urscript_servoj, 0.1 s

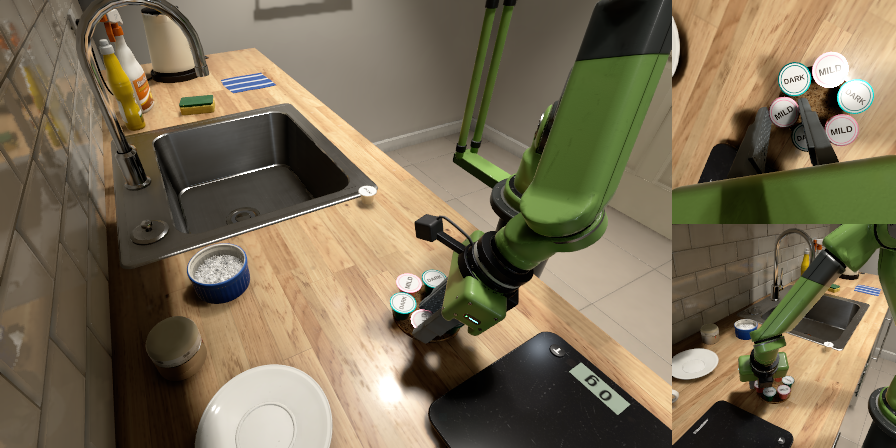R joints -34 27 119 -54 44 -75, 358 122 29, 29 -31 -91, -73 -68 0, 36. Camera 591 347 457, -33 -69 -64, -89 45 -2
servoj([-0.5918, 0.4776, 2.0701, -0.9461, 0.7692, -1.3170])
rq_move(168)

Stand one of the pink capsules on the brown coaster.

rq_move(131)
